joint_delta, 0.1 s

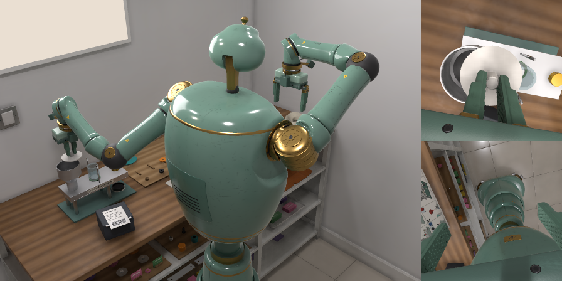R joints 125 9 -96 97 -90 104 -127, 347 26 476, 0 0 -100, 0 -100 0, 110. L joints -53 11 113 92 103 -134 46, -253 632 269, 1 18 -98, 100 -2 0, 15. Torso joints 462. Base. Camera -807 -840 1113, 58 66 -48, 74 -67 -3

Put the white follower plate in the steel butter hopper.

R500500500499500500500500 L512485526481470512445494 B500500500
